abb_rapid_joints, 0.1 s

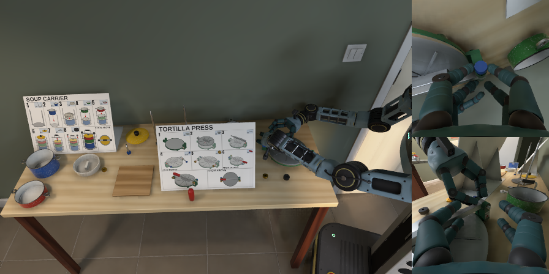R joints 8 21 0 74 103 -55 -1, 574 -211 77, 63 75 -18, 77 -64 0, 63, tips 19 -40 131, 19 39 132, -19 40 131, -19 -40 131. L joints 56 -15 -41 30 56 -50 -164, 611 -149 75, 26 -63 -74, 95 3 31, 20, tips 18 19 131, 19 -17 131, -19 -16 131, -19 15 131. Torso joints 738. Base. Camera 533 838 1080, 26 -65 -71, -94 -33 -4
T_ROB_R: MoveAbsJ [8.5,21.0,0.3,74.0,103.0,-55.5,-1.0], vmax, fine, tool0;
T_ROB_R: g_MoveTo 63.0;
T_ROB_R: Set_thumb [18.8,-39.8,131.0];
T_ROB_R: Set_index [18.6,39.4,131.5];
T_ROB_R: Set_middle [-18.6,40.2,130.9];
T_ROB_R: Set_ring [-18.6,-40.0,131.2];
T_ROB_L: MoveAbsJ [55.8,-15.5,-41.4,29.8,55.5,-50.3,-163.6], vmax, fine, tool0;
T_ROB_L: g_MoveTo 19.9;
T_ROB_L: Set_thumb [18.4,18.9,131.2];
T_ROB_L: Set_index [18.6,-17.2,131.4];
T_ROB_L: Set_middle [-18.6,-15.9,131.1];
T_ROB_L: Set_ring [-18.6,15.0,131.4];
Set_torso [738.0];
Set_base [0.0,0.0,0.0];

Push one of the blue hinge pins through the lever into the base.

T_ROB_R: MoveAbsJ [8.4,21.0,0.3,74.0,103.0,-55.5,-1.0], vmax, fine, tool0;
T_ROB_R: g_MoveTo 63.1;
T_ROB_R: Set_thumb [18.8,-39.9,131.0];
T_ROB_R: Set_index [18.6,39.7,131.5];
T_ROB_R: Set_middle [-18.6,39.9,131.6];
T_ROB_R: Set_ring [-18.6,-40.1,131.2];
T_ROB_L: MoveAbsJ [55.7,-15.5,-41.5,29.9,55.4,-50.2,-163.6], vmax, fine, tool0;
T_ROB_L: g_MoveTo 20.2;
T_ROB_L: Set_thumb [18.4,19.3,131.1];
T_ROB_L: Set_index [18.6,-17.8,130.9];
T_ROB_L: Set_middle [-18.6,-10.9,131.1];
T_ROB_L: Set_ring [-18.6,9.0,131.4];
Set_base [-0.1,-0.2,0.0];
